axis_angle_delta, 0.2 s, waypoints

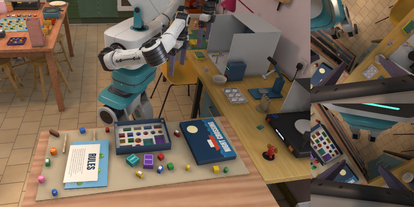R 305 -1 279, 0 0 -100, 0 100 0, 128. L 338 283 335, 0 0 -100, 0 100 0, 128. Base. Camera 742 -1093 931, -36 71 -61, 87 48 5

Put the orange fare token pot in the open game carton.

right position: 0.0 0.0 0.0; rotation: -0.94 -0.28 0.19 0.1
left position: 0.0 0.0 0.0; rotation: -0.41 -0.91 0.07 0.1
base: 0.0 0.0 -7.1
